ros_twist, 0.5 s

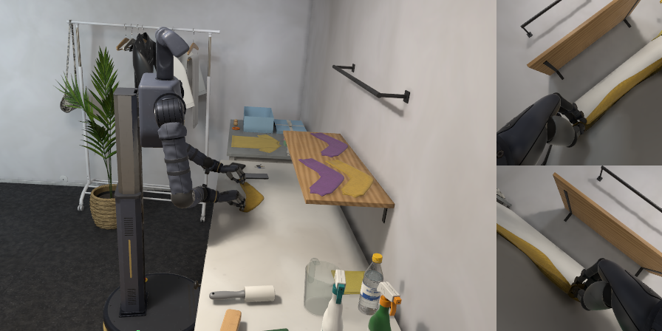R 412 0 130, 64 2 -77, 77 3 64, 0, tips 19 49 121, 24 58 127, 4 50 123, -13 48 122, -27 50 109. L 459 302 130, 60 -23 -77, -72 28 -64, 0, tips 14 -46 121, 23 -56 125, 5 -55 125, -13 -50 122, -28 -52 109. Base. Camera 77 -1829 1042, 18 92 -35, 98 -17 6

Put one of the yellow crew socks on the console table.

right_twist: {linear: {x: 0.000, y: 0.000, z: 0.000}, angular: {x: 0.00, y: 0.00, z: 0.00}}
right_gripper: {position: 0.010}
right_thumb: {thumb_x: -0.010, thumb_y: -0.071, thumb_z: 0.028}
right_index: {index_x: 0.002, index_y: 0.036, index_z: 0.014}
right_middle: {middle_x: -0.001, middle_y: 0.026, middle_z: 0.009}
right_ring: {ring_x: 0.000, ring_y: 0.016, ring_z: 0.000}
right_little: {little_x: 0.000, little_y: 0.018, little_z: 0.000}
left_twist: {linear: {x: 0.001, y: 0.000, z: 0.000}, angular: {x: 0.00, y: 0.00, z: 0.00}}
left_gripper: {position: 0.009}
left_thumb: {thumb_x: -0.006, thumb_y: 0.067, thumb_z: 0.028}
left_index: {index_x: 0.001, index_y: -0.037, index_z: 0.014}
left_middle: {middle_x: -0.001, middle_y: -0.020, middle_z: 0.008}
left_ring: {ring_x: 0.000, ring_y: -0.017, ring_z: 0.000}
left_little: {little_x: 0.000, little_y: -0.017, little_z: 0.000}
cmd_vel: {linear: {x: 0.000, y: 0.000}, angular: {z: 0.000}}
